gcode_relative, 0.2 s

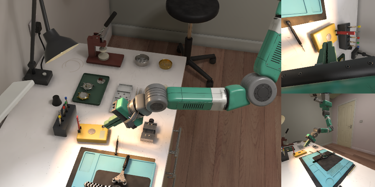R 561 319 79, 74 8 -67, 66 8 74, 2. Base. Camera 247 1316 1230, 14 -71 -69, -98 -20 1

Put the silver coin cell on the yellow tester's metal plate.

G91 G1 X19.3 Y-1.8 Z-0.8 A-0.4 B2.3 C0.0 S0.0
